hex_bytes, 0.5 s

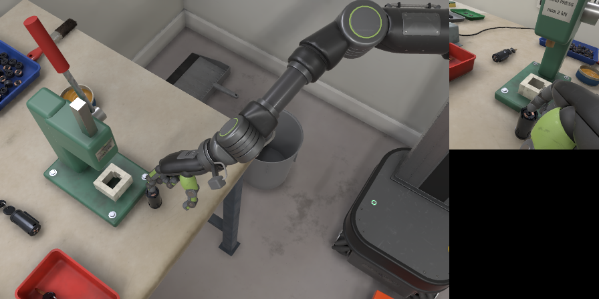R -103 892 393, -20 88 -43, -90 1 44, 45, tips 16 9 109, 16 91 108, 6 50 71, -12 46 64, -26 44 58. Camera 965, 1 87 49, 100 -1 0

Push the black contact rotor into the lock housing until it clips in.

7CA7E4869800800800768800800800800800800800800800800800800800800800
